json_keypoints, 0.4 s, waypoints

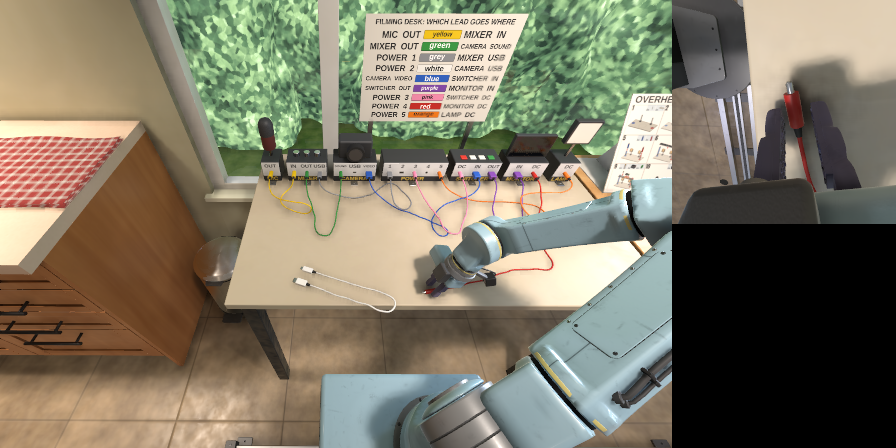R 369 -58 821, -7 32 -94, 98 19 -1, 20. Base. Head 0 49. Camera 18 185 1469, 66 0 -75, 0 -100 0
{"arm": {"points": [377.2, -96.8, 934.6, 348.7, -61.9, 821.6, 388.5, -54.3, 821.2]}, "base": [0.0, 0.0, 0.000], "head": [0.001, 0.852]}

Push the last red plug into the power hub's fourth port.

{"arm": {"points": [379.3, -96.7, 927.2, 360.3, -60.2, 814.0, 381.5, -56.2, 813.8]}, "base": [0.0, -0.2, 0.000], "head": [-0.001, 0.851]}
